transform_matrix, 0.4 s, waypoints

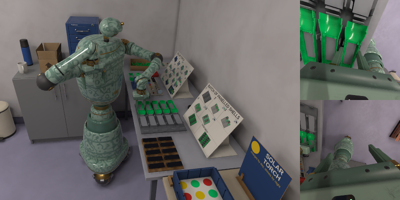R 238 -364 317, 1 1 -100, -43 -90 -1, 110. L 392 -58 39, 0 1 -100, -82 -58 -1, 41. Base. Camera 965 -1279 895, -33 80 -51, 91 41 6
right matrix: 0.903 -0.430 0.014 0.238 -0.430 -0.903 0.007 -0.364 0.010 -0.012 -1.000 0.317; gripper: 0.110
left matrix: 0.579 -0.815 0.000 0.392 -0.815 -0.579 0.010 -0.058 -0.008 -0.006 -1.000 0.039; gripper: 0.041
base: 0.000 0.000 0.000

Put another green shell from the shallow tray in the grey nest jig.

right matrix: 0.903 -0.430 0.014 0.238 -0.430 -0.903 0.006 -0.364 0.010 -0.012 -1.000 0.317
left matrix: 0.579 -0.815 0.000 0.392 -0.815 -0.579 0.010 -0.058 -0.009 -0.006 -1.000 0.039; gripper: 0.056
